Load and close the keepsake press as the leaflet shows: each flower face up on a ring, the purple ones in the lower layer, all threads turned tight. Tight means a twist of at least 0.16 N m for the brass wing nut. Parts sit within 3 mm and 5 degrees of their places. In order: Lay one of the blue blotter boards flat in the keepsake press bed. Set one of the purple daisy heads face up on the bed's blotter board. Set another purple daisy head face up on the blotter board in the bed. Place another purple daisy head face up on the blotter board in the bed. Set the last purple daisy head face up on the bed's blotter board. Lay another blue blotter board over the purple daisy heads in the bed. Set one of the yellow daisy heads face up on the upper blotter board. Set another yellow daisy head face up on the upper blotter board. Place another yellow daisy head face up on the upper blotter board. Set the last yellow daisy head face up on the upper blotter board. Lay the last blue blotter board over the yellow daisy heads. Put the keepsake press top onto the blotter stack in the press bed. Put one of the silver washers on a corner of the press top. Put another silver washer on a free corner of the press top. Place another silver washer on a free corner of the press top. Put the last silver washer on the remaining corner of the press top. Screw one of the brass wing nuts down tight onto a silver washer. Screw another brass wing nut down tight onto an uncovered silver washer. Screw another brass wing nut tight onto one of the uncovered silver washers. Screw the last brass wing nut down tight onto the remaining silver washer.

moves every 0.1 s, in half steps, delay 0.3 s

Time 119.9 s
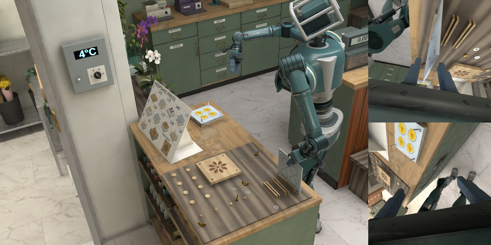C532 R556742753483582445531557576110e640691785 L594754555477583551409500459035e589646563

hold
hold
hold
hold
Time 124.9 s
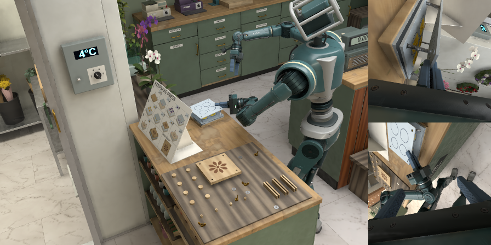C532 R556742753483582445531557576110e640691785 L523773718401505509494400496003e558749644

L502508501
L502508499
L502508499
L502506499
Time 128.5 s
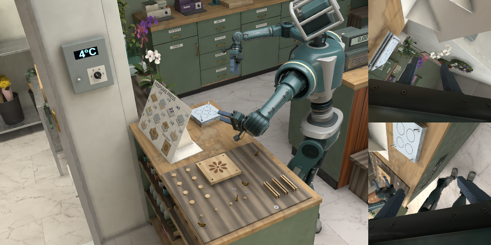C532 R556742753483582445531557576110e640691785 L525750653422496562479408468046e559705562

L490518380477510507500e531444487
L494522381476512505500e528458490
L497524382476514505500
L501526381474514503500
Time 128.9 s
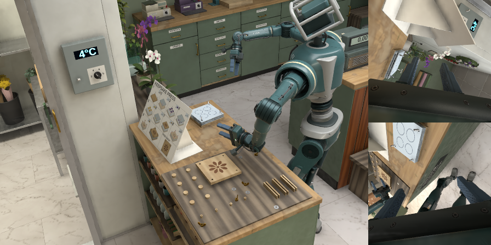C532 R556742753483582445531557576110e640691785 L523753626428501569484403484046e567686555

L507530383473516500500
L512532384474518497500
L516538385473522493500
L523540387474524491500
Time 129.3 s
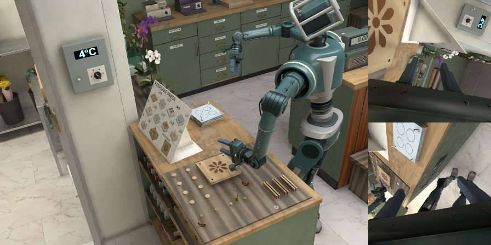C532 R556742753483582445531557576110e640691785 L522759599435513575486401505046e572679554

L531542393475526486500
L532544409477528484500
L514538463485518490500
L492530515
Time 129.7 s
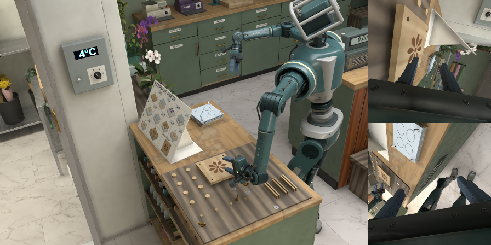C532 R556742753483582445531557576110e640691785 L526767573449531580484405527046e569681555

L488518522
L495506510500500500500
hold
hold
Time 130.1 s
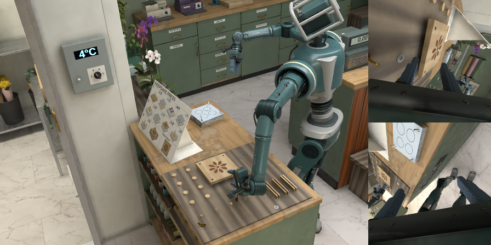C532 R556742753483582445531557576110e640691785 L529775563463544582482410540046e567688555

L492506517505500503516
L484510532512500505500
L481510535512500505500
L482510530510500505500
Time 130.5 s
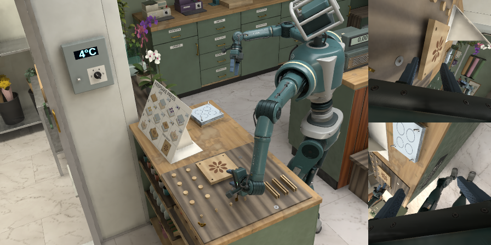C532 R556742753483582445531557576110e640691785 L529776564463544582482410540046e566689555

L487508527
L492506521
L492502517
L492502517
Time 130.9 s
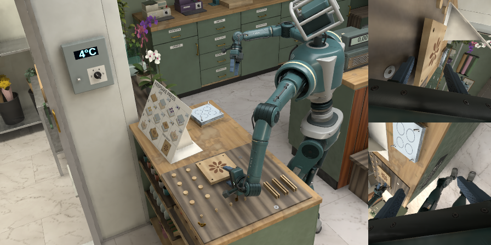C532 R556742753483582445531557576110e640691785 L525778571462536585485407533062e565694556

L495502512
L498502507
hold
L499502502502500499460
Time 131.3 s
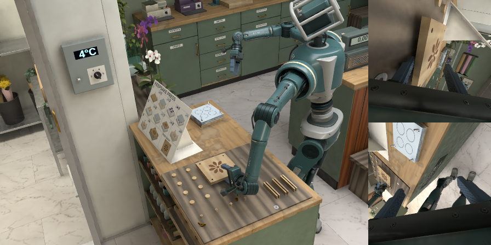C532 R556742753483582445531557576110e640691785 L523778574462536585485407533062e565693556

L499502502502500499460
L499502502500500500460
L500498500500500500460
L502498499500500500460
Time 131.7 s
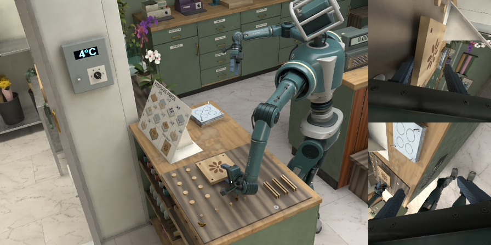C532 R556742753483582445531557576110e640691785 L523778575462535585485406532058e565693556

L500500500500500500465
L500500500
hold
hold
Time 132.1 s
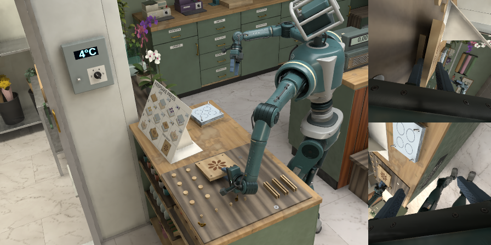C532 R556742753483582445531557576110e640691785 L523778575462535585485406532022e565693556

hold
hold
hold
L502504499
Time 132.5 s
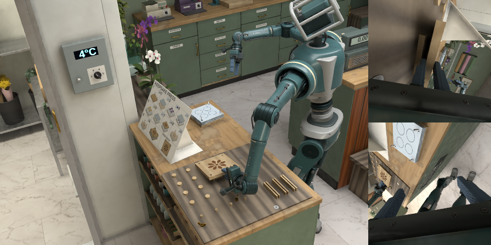C532 R556742753483582445531557576110e640691785 L523778575462535586485406531017e565693556

hold
hold
hold
L503484495510502505500
L506468492524502512500
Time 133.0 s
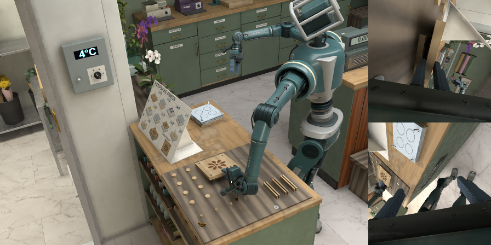C532 R556742753483582445531557576110e640691785 L523778575461534586486406531017e565694556

L505460490531500514500
L502458501532500516500
L496462537520500511500
L490466574509498504500
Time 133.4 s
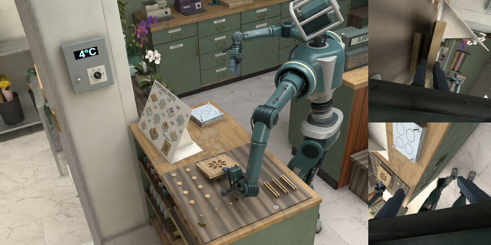C532 R556742753483582445531557576110e640691785 L524775574461525589489403522015e564697557

L488468593505498503500
L489472599
L490476601502500501500
L491478603
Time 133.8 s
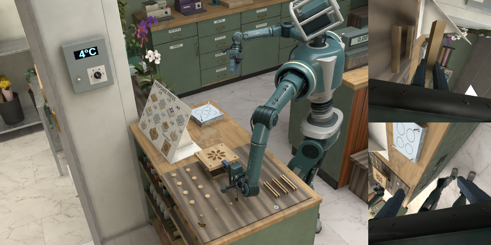C532 R555742753483582445531557576110e640691785 L523768582459509591496400508015e564695556

L492480607502500501500
L494482606
L494484606
L494486606
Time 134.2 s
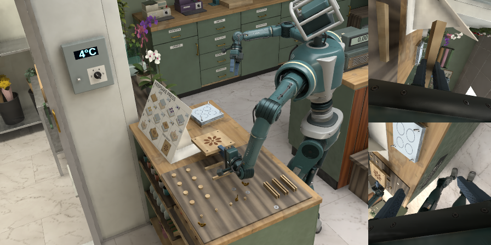C532 R555742753483582445531557576110e640691785 L521763604458508590497400507015e567687555

L494490606
L494492608
L496494607502498499500
L497496605
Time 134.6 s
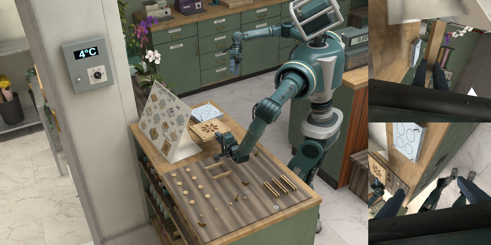C532 R556742753483582445531557576110e640691785 L519760628458508590497400507015e566688556

L498498607
L498500607502500501500
L499504609
L498506607504498501500e461564553
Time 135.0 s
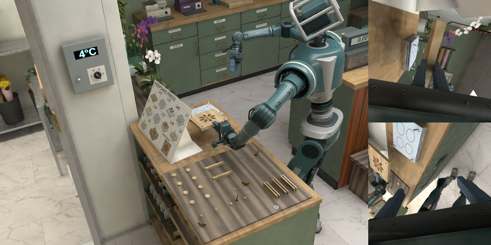C532 R556742753483582445531557576110e640691785 L518759651457508590496400507015e561697559

L498510607505496503500
L499514604505496503500
L500520598507494502500
L499526590509494504500
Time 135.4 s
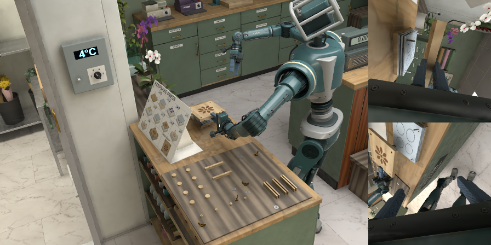C532 R556742753483582445531557576110e640691785 L517760674456507590496400506015e554711568

L502534558507496502500
L502536522
L501524504
hold
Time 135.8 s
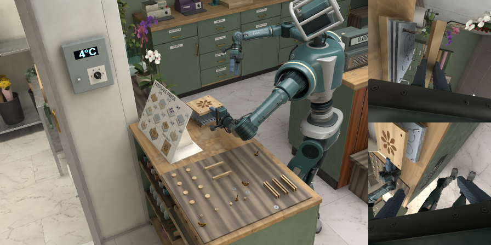C532 R556742753483582445531557576110e640691785 L516765696452502588498400501015e548727584

hold
L500496500502500501500
hold
L502500499
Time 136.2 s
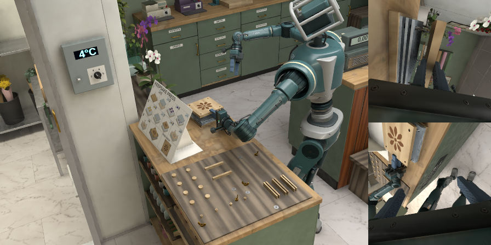C532 R555742753483582445531557576110e640691785 L517770698451501587498400500015e549731587

L507504502501498502500
L507504502501496502500
L502500501501498502500
hold
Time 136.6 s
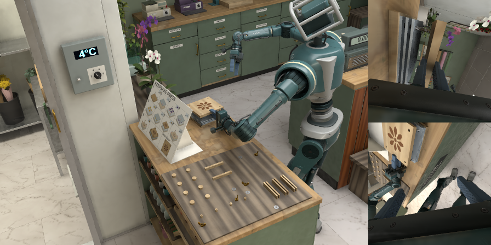C532 R555742753483582445531557576110e640691785 L517771698451501587498400500015e549731587

hold
hold
hold
L500496500502500501500
L500494500
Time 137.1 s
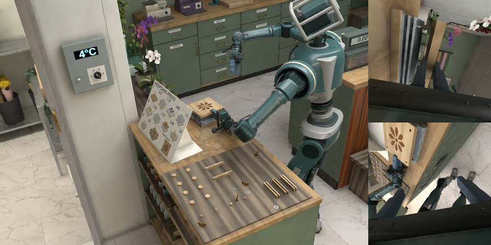C532 R555742753483582445531557576110e640691785 L517771699450501587499400501015e549732588

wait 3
L501500502
L501504502
L502508499
L502508499
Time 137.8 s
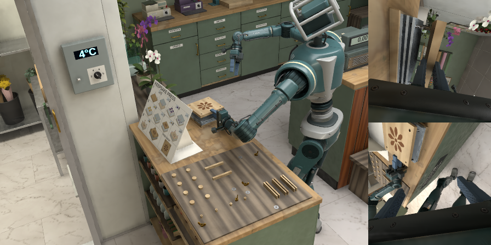C532 R555742753483582445531557576110e640691785 L517771699450501587499400500015e549732588

L500508500
L500508500
L502508499
L502508499
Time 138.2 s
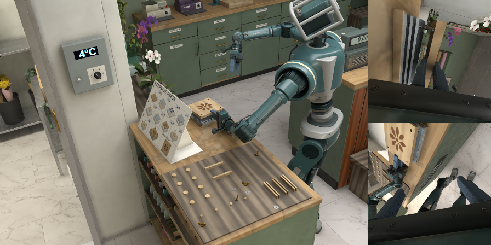C532 R555742753483582445531557576110e640691785 L518772699450501587499400500015e549732588

L501506498
hold
hold
hold
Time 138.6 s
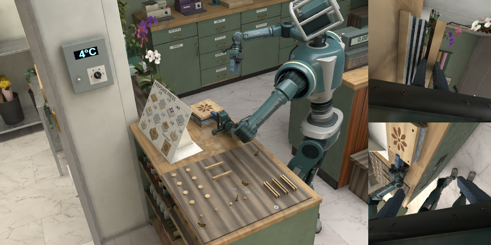C532 R555742753483582445531557576110e640691785 L518775699450501587499400500015e549734589

hold
L500500500500500500510
L500500500500500500506
hold
hold
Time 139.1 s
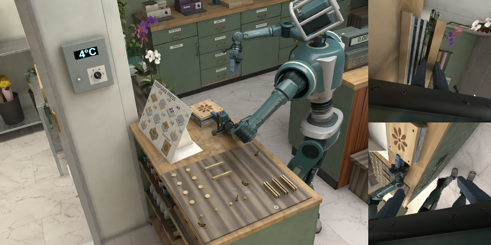C532 R555742753483582445531557576110e640691785 L518775699450501587499400500015e549734589

hold
hold
L503500495490498495500
L505500490480498489500
L508498485483500491500
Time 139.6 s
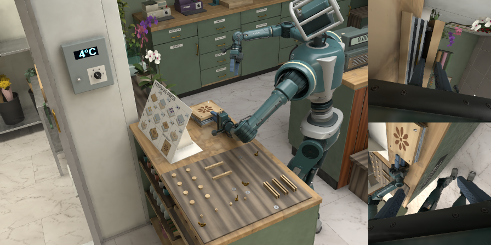C532 R556742753483582445531557576110e640691785 L518775699450501587499400500021e549734589

L511496480487500491500
L512484476485500490500
L513470473482502489511
L510468470485502477500
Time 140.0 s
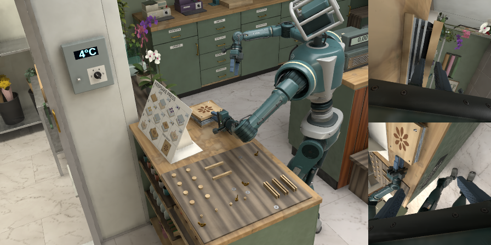C532 R556742753483582445531557576110e640691785 L519775696450514586493401511021e549730586

L504474465494502464500
L496488457506500448500
L490500451514496433500
L488506445515492429500
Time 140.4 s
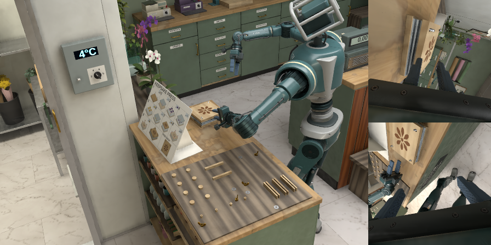C532 R556742753483582445531557576110e640691785 L521769690454530584479405522032e548720579

L489508441512488428500
L488506437508484427500
L490502438502480429500
L493502440498476436500
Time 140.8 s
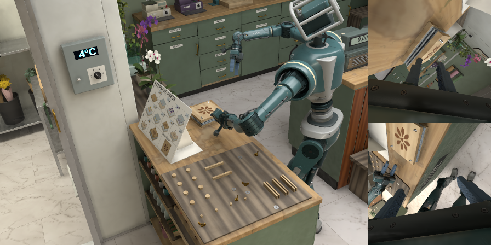C532 R556742753483582445531557576110e640691785 L520768678469542585435425513032e552711569

L494500443494474445500
L498502444492474450500
L500502444490470451500
L502502443488466451500
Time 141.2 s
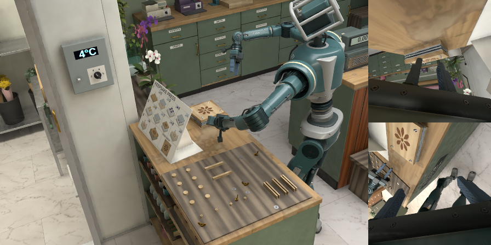C532 R556742753483582445531557576110e640691785 L518769665480554581405467498032e556702563

L505502440483460451500
L509502439482454451500
L514502440480450454500
L516504441479448456500e520472490
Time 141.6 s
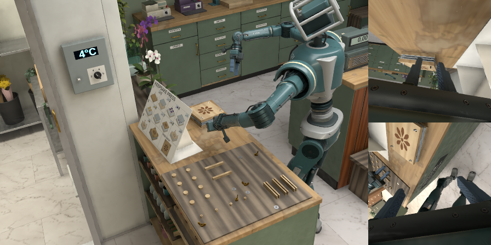C532 R556742753483582445531557576110e640691785 L518770652484568571403503475032e561695559

L520504446478444461500
L523506450479442463500
L525506451480440466500
L528508454480438468500
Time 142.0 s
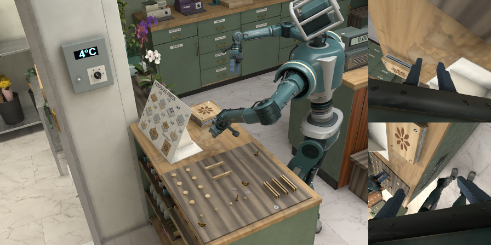C532 R556742753483582445531557576110e640691785 L521770638485584553425525439032e566690555

L531508457483434470500
L534510461483432472500
L535510465484432473500
L536510467484430475500
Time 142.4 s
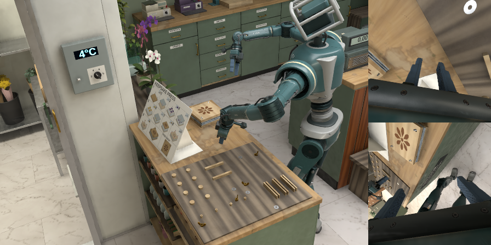C532 R556742753483582445531557576110e640691785 L527772628487594532469527409032e569686554

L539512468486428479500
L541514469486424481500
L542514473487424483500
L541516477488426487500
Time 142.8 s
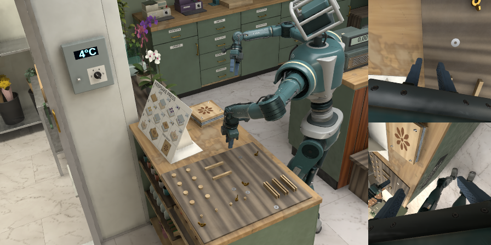C532 R556742753483582445531557576110e640691785 L535774619493599515525516405032e570684554

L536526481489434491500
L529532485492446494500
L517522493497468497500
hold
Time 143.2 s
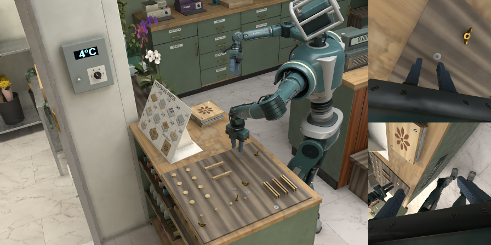C532 R556742753483582445531557576110e640691785 L544777614498600503574503433032e570683554

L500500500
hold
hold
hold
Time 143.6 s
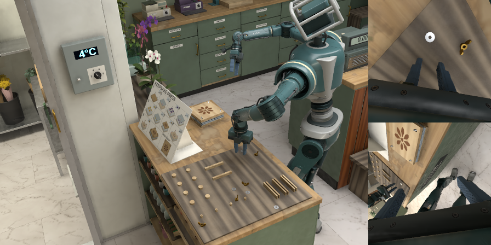C532 R556742753483582445531557576110e640691785 L547781612500600500586500449032e569685554

L509500522
L516500547
L519500557
L521500556
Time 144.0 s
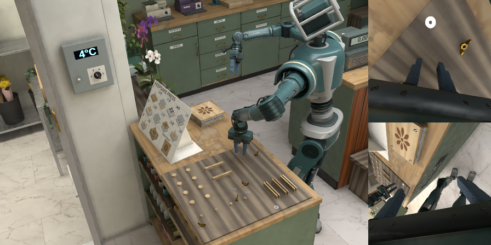C532 R556742753483582445531557576110e640691785 L547781613500600500586500449032e569685554

L521498556
L517498551
L511500530
hold
